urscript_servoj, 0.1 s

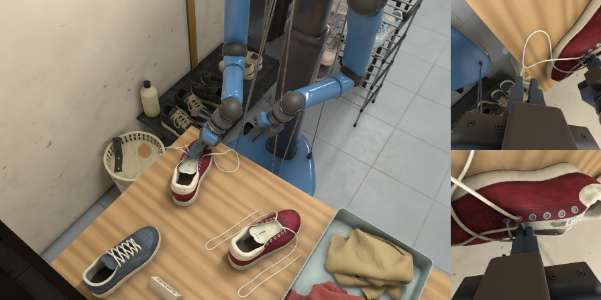R joints -30 3 97 -37 -79 -83, 530 -107 894, 58 -35 -74, 79 48 38, 3. L joints -19 -20 125 20 -80 62, 358 41 908, 28 -45 -85, 59 -62 52, 13. Torso joints 739. Base. Camera 1162 424 2039, -50 -31 -81, -55 84 2
servoj([-0.5262, 0.0437, 1.6939, -0.6490, -1.3763, -1.4547]) # right
rq_move(247) # right
servoj([-0.3326, -0.3473, 2.1834, 0.3460, -1.3923, 1.0765]) # left
rq_move(221) # left
set_torso([0.739])
set_base([0.000, 0.000, 0.0000])

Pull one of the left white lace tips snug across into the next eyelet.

servoj([-0.4857, 0.0514, 1.7246, -0.6286, -1.3881, -1.5015]) # right
rq_move(243) # right
set_base([0.000, 0.000, 0.0002])
